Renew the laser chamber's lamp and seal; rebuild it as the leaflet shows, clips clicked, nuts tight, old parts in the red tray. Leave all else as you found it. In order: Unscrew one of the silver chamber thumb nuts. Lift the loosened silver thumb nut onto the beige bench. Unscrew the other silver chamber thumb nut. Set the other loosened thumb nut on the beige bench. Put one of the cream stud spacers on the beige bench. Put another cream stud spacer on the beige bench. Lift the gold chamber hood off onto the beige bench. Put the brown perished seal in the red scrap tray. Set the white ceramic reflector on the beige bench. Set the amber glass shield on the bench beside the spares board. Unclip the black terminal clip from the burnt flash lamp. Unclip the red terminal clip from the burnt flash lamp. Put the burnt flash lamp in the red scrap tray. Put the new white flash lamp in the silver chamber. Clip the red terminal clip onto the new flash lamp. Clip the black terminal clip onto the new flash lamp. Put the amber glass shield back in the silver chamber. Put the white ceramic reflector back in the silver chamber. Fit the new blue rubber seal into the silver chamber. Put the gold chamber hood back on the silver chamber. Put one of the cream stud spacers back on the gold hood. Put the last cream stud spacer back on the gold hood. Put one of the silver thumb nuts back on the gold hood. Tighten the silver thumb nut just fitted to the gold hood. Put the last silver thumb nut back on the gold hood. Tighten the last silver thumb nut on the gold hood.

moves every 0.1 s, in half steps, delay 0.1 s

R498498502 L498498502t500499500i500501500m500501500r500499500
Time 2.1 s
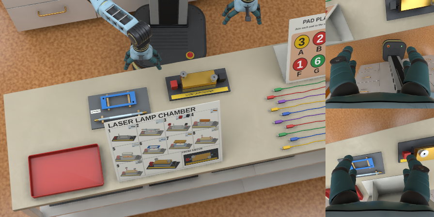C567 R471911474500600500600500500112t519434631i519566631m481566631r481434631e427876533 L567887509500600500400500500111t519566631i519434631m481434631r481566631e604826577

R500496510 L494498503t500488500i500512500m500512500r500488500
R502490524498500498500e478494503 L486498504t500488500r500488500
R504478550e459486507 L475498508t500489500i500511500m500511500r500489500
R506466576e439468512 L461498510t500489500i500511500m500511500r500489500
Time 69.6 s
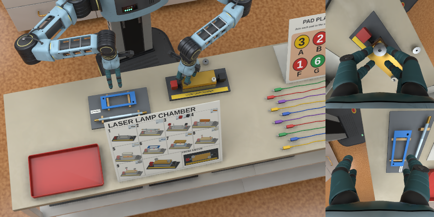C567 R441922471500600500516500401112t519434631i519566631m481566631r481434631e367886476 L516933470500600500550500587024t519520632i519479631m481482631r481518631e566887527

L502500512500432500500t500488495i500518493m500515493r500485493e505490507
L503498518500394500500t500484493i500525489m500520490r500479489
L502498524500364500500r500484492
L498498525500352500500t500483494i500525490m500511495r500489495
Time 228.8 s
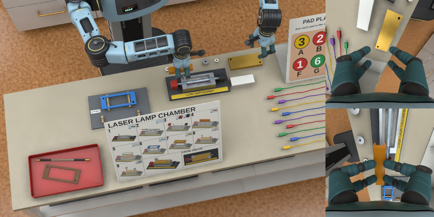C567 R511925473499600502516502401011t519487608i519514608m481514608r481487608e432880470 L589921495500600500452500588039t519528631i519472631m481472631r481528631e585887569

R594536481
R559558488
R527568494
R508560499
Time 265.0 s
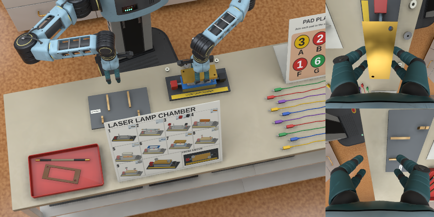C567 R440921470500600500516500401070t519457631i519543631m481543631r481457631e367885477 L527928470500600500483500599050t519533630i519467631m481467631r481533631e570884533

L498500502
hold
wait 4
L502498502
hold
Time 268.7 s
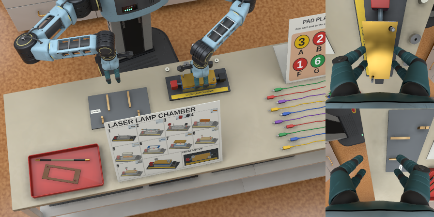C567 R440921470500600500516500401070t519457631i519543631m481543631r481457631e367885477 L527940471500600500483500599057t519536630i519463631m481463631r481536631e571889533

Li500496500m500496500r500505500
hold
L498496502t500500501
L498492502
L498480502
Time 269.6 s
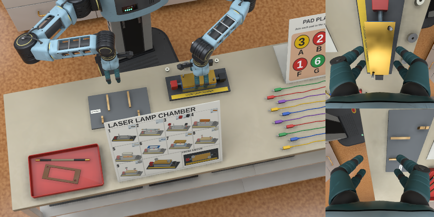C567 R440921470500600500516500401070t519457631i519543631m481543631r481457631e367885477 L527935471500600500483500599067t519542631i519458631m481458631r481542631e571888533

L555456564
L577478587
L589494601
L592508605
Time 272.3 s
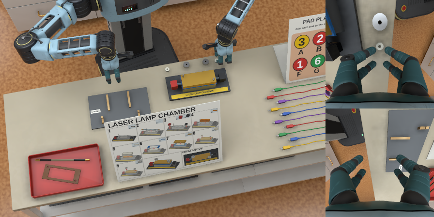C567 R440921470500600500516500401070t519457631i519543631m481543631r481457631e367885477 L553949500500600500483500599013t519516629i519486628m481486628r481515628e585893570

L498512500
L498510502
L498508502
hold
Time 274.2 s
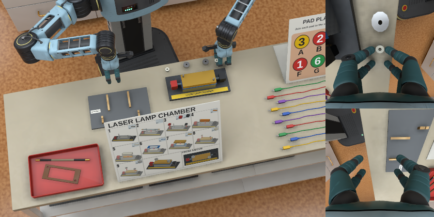C567 R440921470500600500516500401070t519457631i519543631m481543631r481457631e367885477 L553952500500600500483500599017t519517631i519483631m481483631r481517631e585894569

Lt500496500i500505500m500505500r500495500
Lt500501500i500499500m500505500r500495500
Lt500499500i500502500m500501500r500499500
Lt500495498i500508497m500506497r500494497
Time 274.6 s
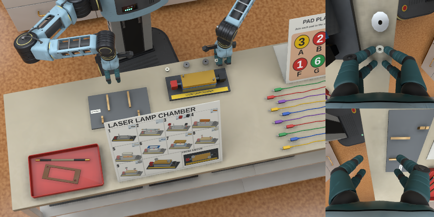C567 R440921470500600500516500401070t519457631i519543631m481543631r481457631e367885477 L553952500500600500483500599015t519516631i519484631m481488631r481512631e585894569

Lt500490497i500514495m500511495r500489495
Lt500489496i500517493m500514494r500487494
Lm500510495
Lt500490496i500518493m500509496r500491496
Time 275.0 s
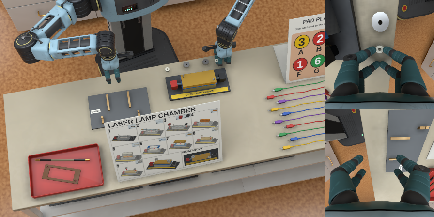C567 R440921470500600500516500401070t519457631i519543631m481543631r481457631e367885477 L553952500500600500483500599012t519514631i519486631m481494628r481506628e585894569

L498500502
L498490502
L498470502
L498438498
L497402494
L496382476
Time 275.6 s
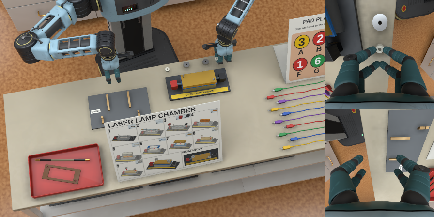C567 R441921470500600500516500401070t519457631i519543631m481543631r481457631e367885477 L553946500500600500483500599012t519514631i519486631m481494628r481506628e585893569

L492382449
L486402415e478462402
L482430385
L482460377
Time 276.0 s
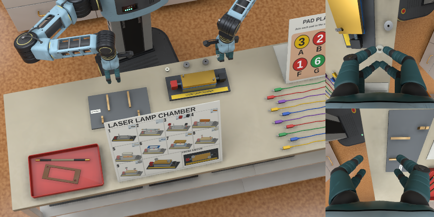C567 R440921470500600500516500401070t519457631i519543631m481543631r481457631e367885477 L552928491500600500483500599012t519514631i519486631m481494628r481506628e584888561

L484488385
L486506411
L491518443
L495520470
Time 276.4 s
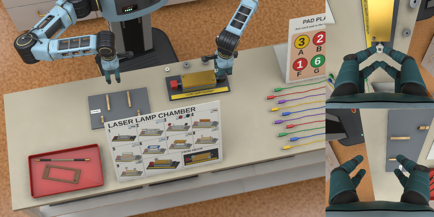C567 R440921470500600500516500401070t519457631i519543631m481543631r481457631e367885477 L549926473500600501483499599012t519514631i519486631m481494628r481506628e577885544

L498518488
L499512496
hold
hold
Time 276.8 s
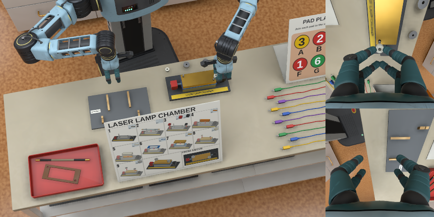C567 R440921470500600500516500401070t519457631i519543631m481543631r481457631e367885477 L549929470500600500483500599012t519514631i519486631m481494628r481506628e576886541

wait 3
L494502501
L490502502
L488506502
L492508501
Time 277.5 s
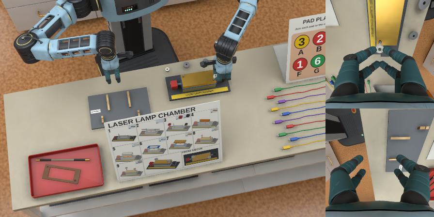C567 R440921470500600500516500401070t519457631i519543631m481543631r481457631e367885477 L548929470500600500483500599012t519514631i519486631m481494628r481506628e576886540

L496510501
L498508500
L498510502
L498512502
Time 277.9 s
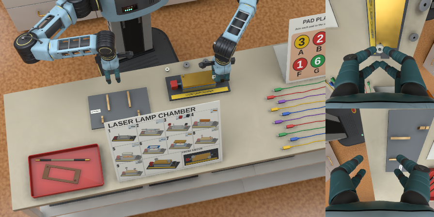C567 R440921470500600500516500401070t519457631i519543631m481543631r481457631e367885477 L548931470500600500483500599012t519514631i519486631m481494628r481506628e575887540

L498518502
L500520502
L500520502
L500516502
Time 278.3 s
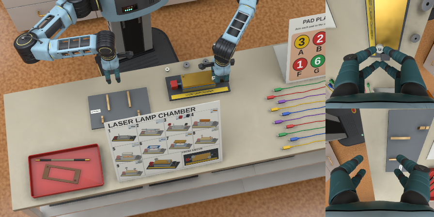C567 R440921470500600500516500401070t519457631i519543631m481543631r481457631e367885477 L547933470500600500483500599012t519514631i519486631m481494628r481506628e576888540

hold
hold
hold
L500500502
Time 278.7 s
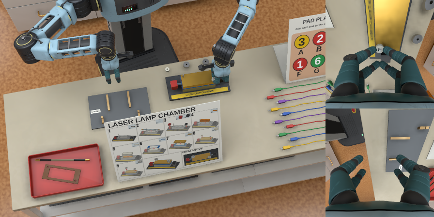C567 R440921470500600500516500401070t519457631i519543631m481543631r481457631e367885477 L547936470500600500483500599012t519514631i519486631m481494628r481506628e576889540

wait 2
Lt500495498i500509496m500504498r500496498
L498498502t500499500i500499500m500499500r500499500
Lt500502500i500498500m500498500r500502500
Lt500504500i500496500m500496500r500504500
Lt500508500i500493500m500490501r500511501
Li500494500m500489502r500512502
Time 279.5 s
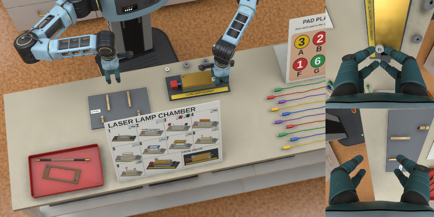C567 R440921470500600500516500401070t519457631i519543631m481543631r481457631e367885477 L547935470500600500483500599021t519519631i519481631m481489629r481511629e576889540

Lt500503500i500497500m500490502r500510502
Lr500506501
L500496502m500496501r500504501
L500492502
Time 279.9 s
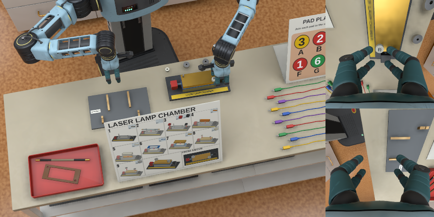C567 R440921470500600500516500401070t519457631i519543631m481543631r481457631e367885477 L547935470500600500483500599028t519522631i519478631m481480631r481520630e576889540

L500480502
L498464502m500499500
L493448505
L479434509
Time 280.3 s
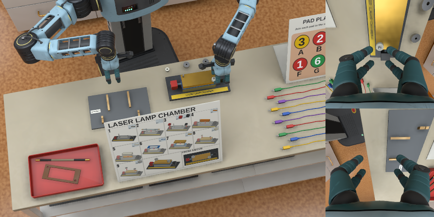C567 R440921470500600500516500401070t519457631i519543631m481543631r481457631e367885477 L547931470500600500483500599028t519522631i519478631m481478631r481522631e575887540

L455442519
L420462533
L394486545e490486487
L377504554
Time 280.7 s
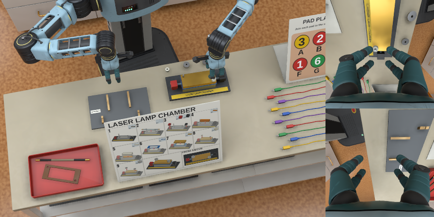C567 R440921470500600500516500401070t519457631i519543631m481543631r481457631e367885477 L537923474500600499483501599028t519522631i519478631m481478631r481522631e574884539

L369512557
L366516558
L369522556
L375532553
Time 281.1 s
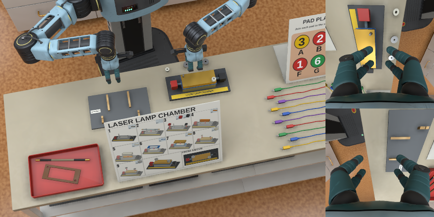C567 R440921470500600500516500401070t519457631i519543631m481543631r481457631e367885477 L518925482501600499483501599028t519522631i519478631m481478631r481522631e572883536

L394548547
L423564535
L453566524
L478556514
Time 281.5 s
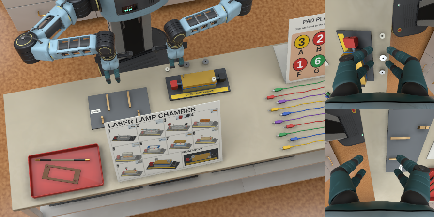C567 R440921470500600500516500401070t519457631i519543631m481543631r481457631e367885477 L502933488501600500483500599028t519522631i519478631m481478631r481522631e567885529

L491538508
L496522503
L498512502
hold
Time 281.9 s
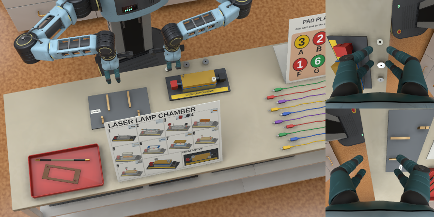C567 R440921470500600500516500401070t519457631i519543631m481543631r481457631e367885477 L500940489500600500483500599028t519522631i519478631m481478631r481522631e566888527

hold
hold
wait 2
L500516502
L500532502e500506500
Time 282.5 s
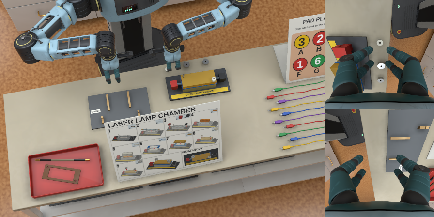C567 R440921470500600500516500401070t519457631i519543631m481543631r481457631e367885477 L500941489500600500483500599028t519522631i519478631m481478631r481522631e566889527

L500550502
L503554504
L501548504
L500534502
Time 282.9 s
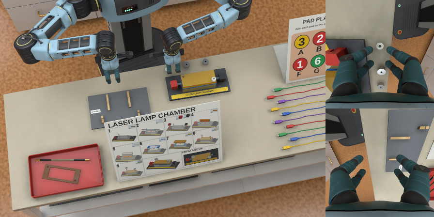C567 R440921470500600500516500401070t519457631i519543631m481543631r481457631e367885477 L500948489500600500483500599028t519522631i519478631m481478631r481522631e566891527

L500522502
L500512502
L500506502
hold
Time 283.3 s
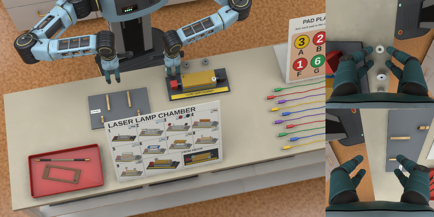C567 R440921470500600500516500401070t519457631i519543631m481543631r481457631e367885477 L500952489500600500483500599027t519522631i519478631m481478631r481522631e566893527

L500502502
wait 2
Lt500495500i500505500m500505500r500495500
hold
Lt500496500i500505500m500505500r500495500
Lt500495500i500505500m500505500r500495500
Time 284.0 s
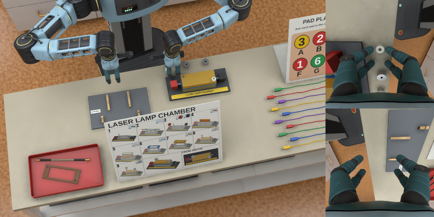C567 R440921470500600500516500401070t519457631i519543631m481543631r481457631e367885477 L500952489500600500483500599022t519518631i519480631m481481631r481519631e566893527

Li500505500m500505500r500495500
Lt500495500i500505500m500505500r500495500
Lt499500500i500501500m500505500r500495500
Lt500497499i500507498m500505498r500495498
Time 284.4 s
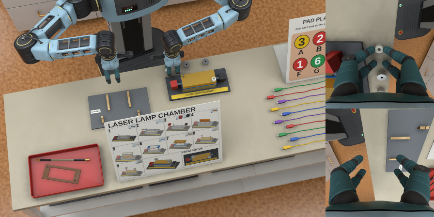C567 R440921470500600500516500401070t519457631i519543631m481543631r481457631e367885477 L500952489500600500483500599015t519514631i519483632m481487631r481513631e566893527

Lt500493497i500513495m500509496r500491496
Lt500489495i500518492m500513493r500487493
Li500516493m500510495r500490495
L500500502t500489496i500517494m500509496r500491496
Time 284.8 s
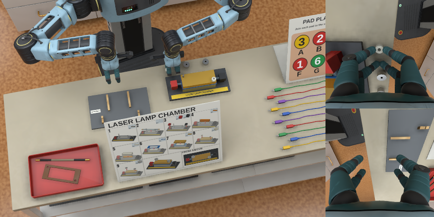C567 R440921470500600500516500401070t519457631i519543631m481543631r481457631e367885477 L500952489500600500483500599012t519513631i519485631m481494628r481506628e566893527

L500490502
L500474502
L500444502
L502410500
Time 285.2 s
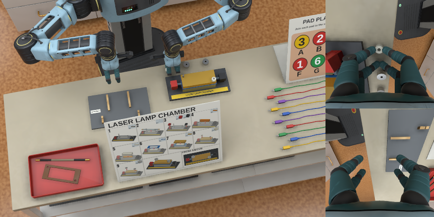C567 R440921470500600500516500401070t519457631i519543631m481543631r481457631e367885477 L500951489500600500483500599012t519512630i519484631m481494628r481506628e566893527

L513388492
L529382477
L550398460
L573424440
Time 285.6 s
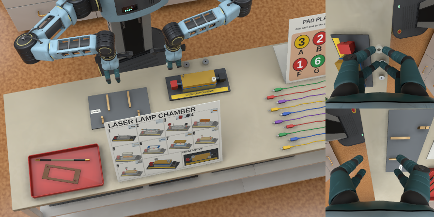C567 R440921470500600500516500401070t519457631i519543631m481543631r481457631e367885477 L501935488500600500483500599012t519512630i519484631m481494628r481506628e566886528

L583456434
L577484437t500490496i500518492
L557506454
L536518472
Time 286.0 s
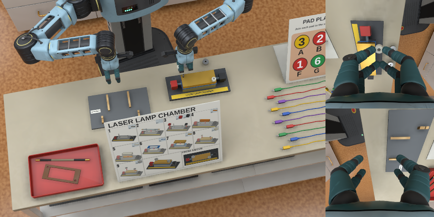C567 R440921470500600500516500401070t519457631i519543631m481543631r481457631e367885477 L514925476499600500483499599012t519512630i519484631m481494628r481506628e568884530

L518520487
L507516495
L504510499
hold
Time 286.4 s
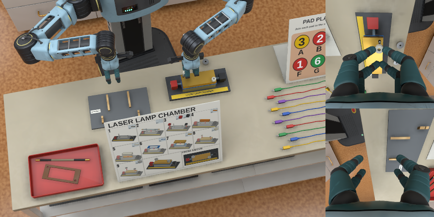C567 R440921470500600500516500401070t519457631i519543631m481543631r481457631e367885477 L518928474500600500483500599012t519512630i519484631m481494628r481506628e568885530

L500502502
hold
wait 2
L494500503
L488502504
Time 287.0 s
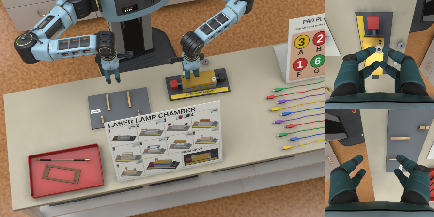C567 R440921470500600500516500401070t519457631i519543631m481543631r481457631e367885477 L518929473500600500483500599012t519512630i519484631m481494628r481506628e568885530

L488506504
L490508504
L494510503
L498510502
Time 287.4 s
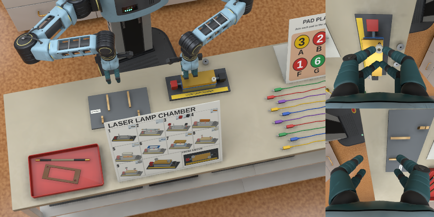C567 R440921470500600500516500401070t519457631i519543631m481543631r481457631e367885477 L516930474500600500483500599012t519512630i519484631m481494628r481506628e567885530

L500510502
L500512502
L500516502
L500520502
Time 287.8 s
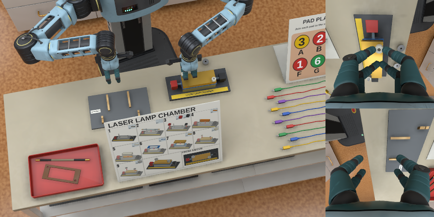C567 R440921470500600500516500401070t519457631i519543631m481543631r481457631e367885477 L516932474500600500483500599012t519512630i519484631m481494628r481506628e567886529

L500520502
L500518502e502500502
Le500496500
hold
